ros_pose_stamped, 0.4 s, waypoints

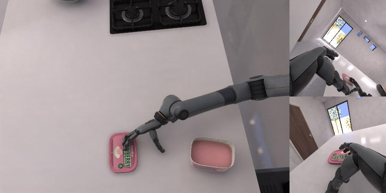R 730 -143 29, 18 80 -57, 98 -11 15, 96, tips 17 -30 113, 31 122 113, 6 123 114, -20 125 110. L 451 224 274, 47 -86 -19, -88 -47 -4, 96, tips 17 13 122, 29 -106 124, 6 -107 125, -18 -107 121. Camera 671 247 1166, 3 -49 -87, -100 6 -7
right_pose: {position: {x: 0.7301, y: -0.1430, z: 0.0292}, orientation: {x: -0.636, y: -0.617, z: -0.387, w: 0.255}}
right_gripper: {position: 0.0960}
right_thumb: {thumb_x: 0.0168, thumb_y: -0.0299, thumb_z: 0.1127}
right_index: {index_x: 0.0309, index_y: 0.1219, index_z: 0.1131}
right_middle: {middle_x: 0.0056, middle_y: 0.1233, middle_z: 0.1136}
right_ring: {ring_x: -0.0198, ring_y: 0.1248, ring_z: 0.1098}
left_pose: {position: {x: 0.4508, y: 0.2237, z: 0.2738}, orientation: {x: 0.655, y: -0.406, z: 0.554, w: 0.316}}
left_gripper: {position: 0.0960}
left_thumb: {thumb_x: 0.0168, thumb_y: 0.0126, thumb_z: 0.1220}
left_index: {index_x: 0.0291, index_y: -0.1059, index_z: 0.1235}
left_middle: {middle_x: 0.0056, middle_y: -0.1069, middle_z: 0.1246}
left_ring: {ring_x: -0.0180, ring_y: -0.1070, ring_z: 0.1210}

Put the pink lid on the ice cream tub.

right_pose: {position: {x: 0.7015, y: -0.1735, z: 0.0258}, orientation: {x: -0.640, y: -0.613, z: -0.383, w: 0.260}}
right_thumb: {thumb_x: 0.0169, thumb_y: -0.0302, thumb_z: 0.1126}
right_index: {index_x: 0.0306, index_y: 0.1221, index_z: 0.1130}
right_middle: {middle_x: 0.0056, middle_y: 0.1227, middle_z: 0.1143}
right_ring: {ring_x: -0.0197, ring_y: 0.1227, ring_z: 0.1109}
left_pose: {position: {x: 0.4516, y: 0.2223, z: 0.2737}, orientation: {x: 0.655, y: -0.406, z: 0.553, w: 0.316}}
